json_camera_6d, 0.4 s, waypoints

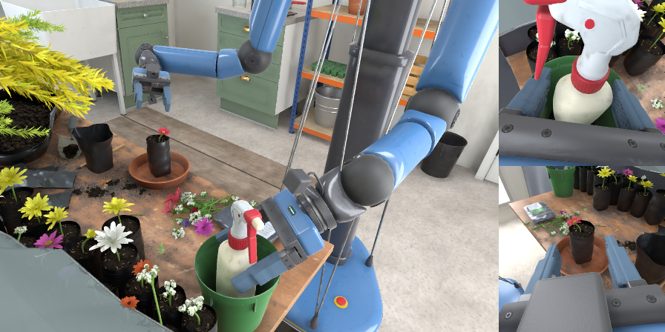R -244 -160 902, 25 73 -64, -92 -3 -40, 60. L -22 135 512, -86 51 1, -31 -53 79, 76. Camera 518, 7 -84 -54
{"right": {"position": [-0.244, -0.160, 0.902], "rotation": [0.307, -0.688, -0.658, -0.918, -0.031, -0.396], "gripper": 0.060}, "left": {"position": [-0.022, 0.135, 0.512], "rotation": [-0.410, -0.673, -0.616, -0.310, -0.532, 0.788], "gripper": 0.076}}

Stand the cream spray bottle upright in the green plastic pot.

{"right": {"position": [-0.244, -0.160, 0.902], "rotation": [0.308, -0.680, -0.665, -0.918, -0.028, -0.396], "gripper": 0.060}, "left": {"position": [-0.008, 0.125, 0.513], "rotation": [-0.411, -0.673, -0.615, -0.309, -0.532, 0.788], "gripper": 0.076}}
